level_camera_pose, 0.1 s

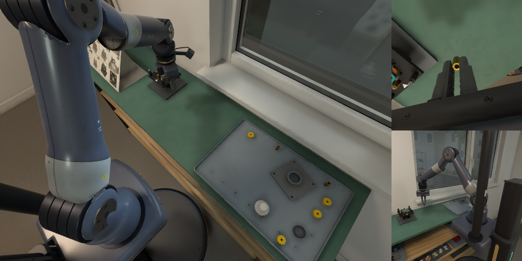R -131 538 545, 0 100 0, 36 -1 -93, 11. Base. Camera 691, -6 86 51, 100 7 0
R467635386500600500536499407011 B500500500

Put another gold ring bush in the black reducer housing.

R460632400500600499530499404000
